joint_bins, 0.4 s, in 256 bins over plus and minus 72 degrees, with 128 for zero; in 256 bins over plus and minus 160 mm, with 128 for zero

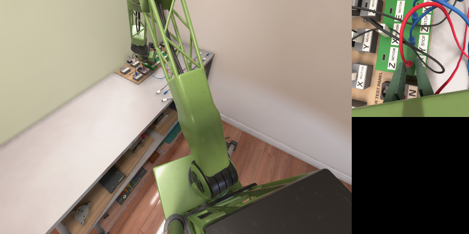R joints -8 39 106 -62 22 99, 926 43 44, 42 -28 -86, -56 -83 -1, 22. Torso joints 542. Base. Head -20 55. Camera 8 170 632, 53 -19 -82, -34 -94 0

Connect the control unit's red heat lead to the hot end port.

127 126 129 132 129 124 52 128 128 128 128 128 128
